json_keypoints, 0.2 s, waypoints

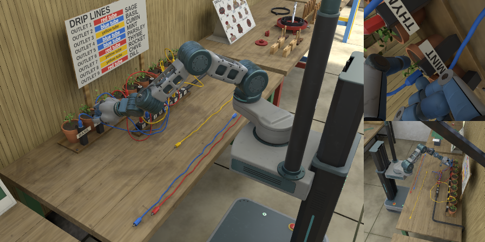R 730 264 112, 88 1 -48, -9 99 -15, 19, tips 0 -44 160, -17 0 122, 0 -6 144, 23 0 94. Base. Camera -217 1057 916, 45 -68 -58, -84 -54 -1
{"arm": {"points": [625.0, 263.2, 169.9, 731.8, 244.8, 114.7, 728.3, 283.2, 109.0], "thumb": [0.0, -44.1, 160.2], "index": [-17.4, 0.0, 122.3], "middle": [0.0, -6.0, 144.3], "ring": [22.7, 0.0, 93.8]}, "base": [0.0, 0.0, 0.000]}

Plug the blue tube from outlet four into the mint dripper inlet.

{"arm": {"points": [625.3, 262.9, 172.3, 731.5, 251.6, 116.3, 729.8, 274.9, 113.4], "thumb": [0.0, -44.4, 159.9], "index": [-23.5, 0.0, 112.7], "middle": [0.0, -12.4, 139.1], "ring": [23.6, 0.0, 98.4]}}
